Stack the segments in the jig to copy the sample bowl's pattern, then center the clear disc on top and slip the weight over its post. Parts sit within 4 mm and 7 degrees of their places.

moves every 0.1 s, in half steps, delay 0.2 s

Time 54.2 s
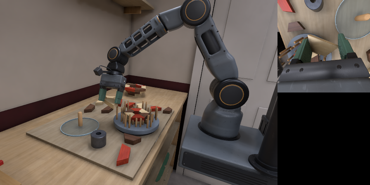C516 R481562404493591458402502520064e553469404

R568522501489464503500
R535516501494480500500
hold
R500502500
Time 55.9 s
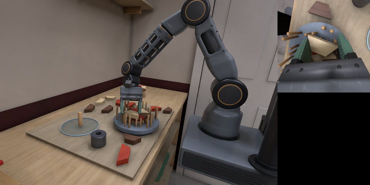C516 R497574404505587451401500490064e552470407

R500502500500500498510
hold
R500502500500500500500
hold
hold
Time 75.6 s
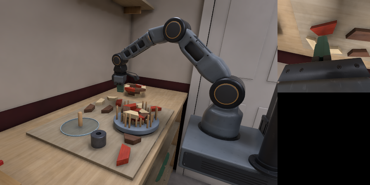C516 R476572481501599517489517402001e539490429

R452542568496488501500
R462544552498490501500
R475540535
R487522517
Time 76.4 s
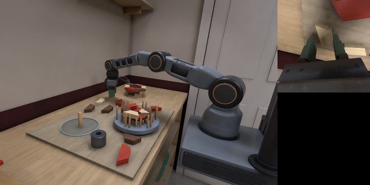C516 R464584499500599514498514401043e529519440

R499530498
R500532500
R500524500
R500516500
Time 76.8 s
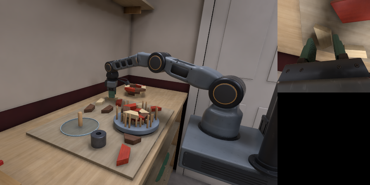C516 R464588498500599514499514401043e529521440

R500510500
R500504500
hold
R500500500500500500460
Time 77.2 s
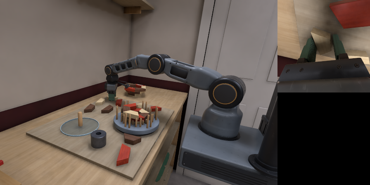C516 R464591498500599514498514401043e529522440

R500500500500500500460
R500502500500500500460
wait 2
R500500500500500500465
hold
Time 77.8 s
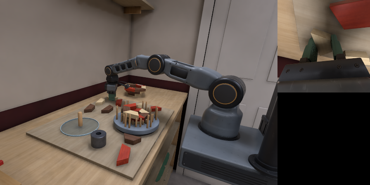C516 R464592498500599514498514401034e529522440

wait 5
R508474492
R518446478500502500500
R534432455498506500500
R548434434498510500500
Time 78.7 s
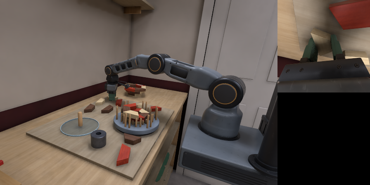C516 R465588497500599514498514401034e530514439

R556438417498514500500
R563446407496514499500
R564454403496516499500
R564460403496518499500
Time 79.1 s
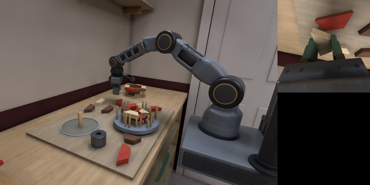C516 R475574482501599513490513401034e540488428

R565468401496516501500
R565474399494516500500
R566478397494518499500
R566484397496518499500
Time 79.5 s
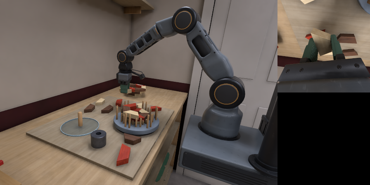C516 R489566461501599511478511403034e554471415

R566494397496518499500
R563504400496518499500
R548518424496514501500
R531530450498510501500
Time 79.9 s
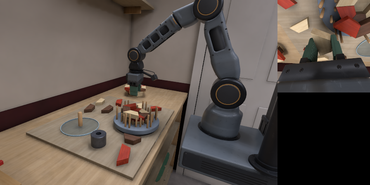C516 R504563439503600508465509407034e567463403

R514524477
R504510493
hold
hold
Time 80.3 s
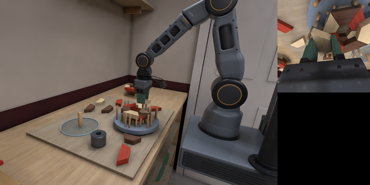C516 R510567429502600507459507409034e569462401

R498508501507500496500
R500516502512500493500
R498520501509500496500
R500520500
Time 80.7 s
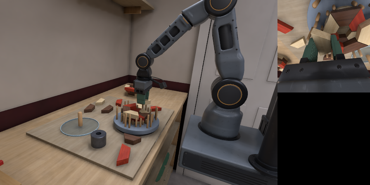C516 R510569430504599510460511409034e567463401

R498518500
R496516499
R496516499
R500516500500500500510
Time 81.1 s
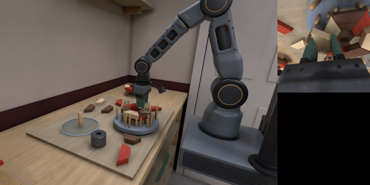C516 R510573430505599513460514410034e564464402

R502510500500500500509
hold
hold
hold
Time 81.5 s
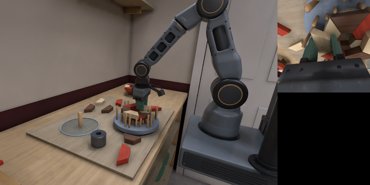C516 R509576429505599513460514409041e563464402

hold
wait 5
R500476500
R502452507500496500500
R522452536496478501500
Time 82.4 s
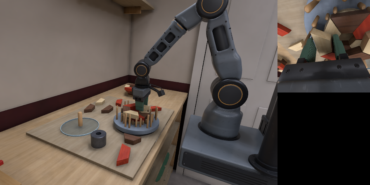C516 R510575429505599513460514409043e564464402

R542466569491456502500
R554482588491444502500
R555494591491442502500
R555512591490442499500
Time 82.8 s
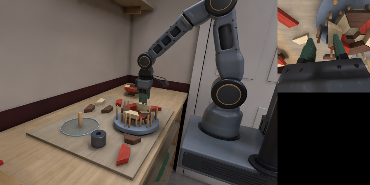C516 R515566440501600509481510402043e573462403

R554530588490444498500
R547554576492452498500
R537572559496462499500
R522570535499476498500
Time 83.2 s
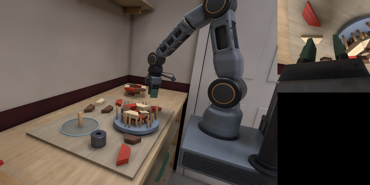C516 R527570460499600501523502403043e571464413

R511556515500490498500
R503532503
R500512500
R500502500500500500500
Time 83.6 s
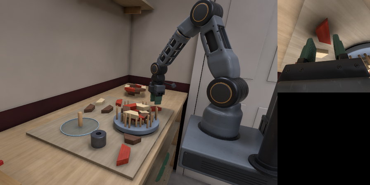C516 R532583466500600500537500407043e566469422

hold
hold
R500516500
R502530500
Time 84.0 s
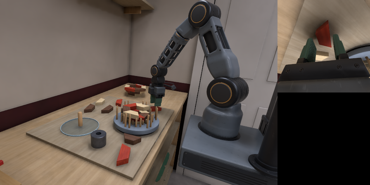C516 R532584466500600500537500407043e566469422

R501532502
R500526500500500500460
R500518500500500500460
R500508500500500500460
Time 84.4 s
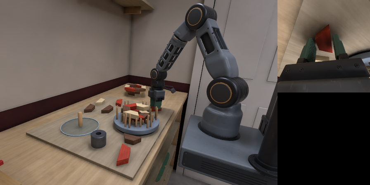C516 R532590466500600500537500407043e563472426

R500502500500500500460
hold
hold
hold
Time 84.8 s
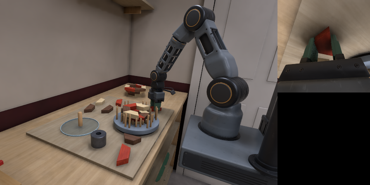C516 R532591466500600500538500407033e563472427

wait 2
R500472498
R498442493
R493418478500498500500
R486406459500494500500
R477412436500492500500
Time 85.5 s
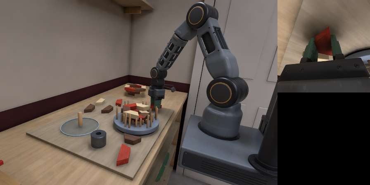C516 R531583465500600500538500407033e568467419

R470430416500490500500
R465452402498488500500
R463470394498486500500
R462486389498486500500
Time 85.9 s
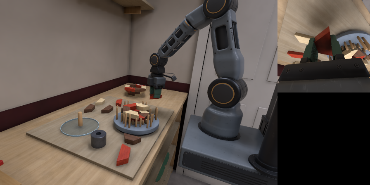C516 R526565450500600501544501410033e576461403

R460498389498486500500
R460510391498486500500
R463518396498488501500
R470524416498490501500
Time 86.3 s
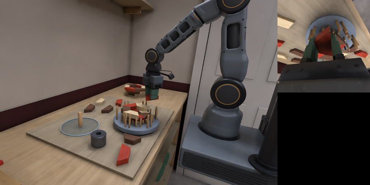C516 R518562426501600501553500415033e579460397

R480524441498492500500
R489516468
hold
hold
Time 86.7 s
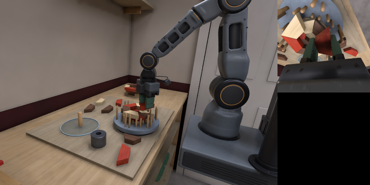C516 R512567409501600500559500419033e575461396

hold
R498510500500500502500
R498520500
R498522501
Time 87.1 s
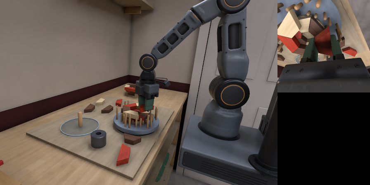C516 R512568409500600500558500419033e574461396

R500520502
R498518500
R496516499
R496516501
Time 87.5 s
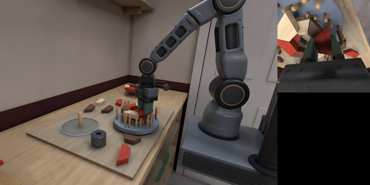C516 R512572409500600499558500419033e571462397

R500516500500500500510
R500510500
hold
hold
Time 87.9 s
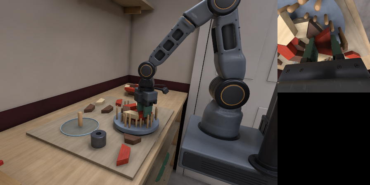C516 R511576409500600500558500419033e568462397

hold
hold
hold
hold
R500470500
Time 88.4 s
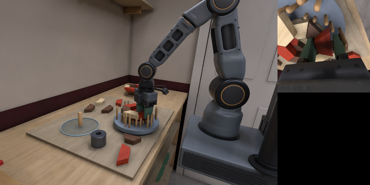C516 R511576409500600500558500419043e568462397

R497442495502506499500
R488430474510530492500
R476434450516556486500
R468452438518568480500
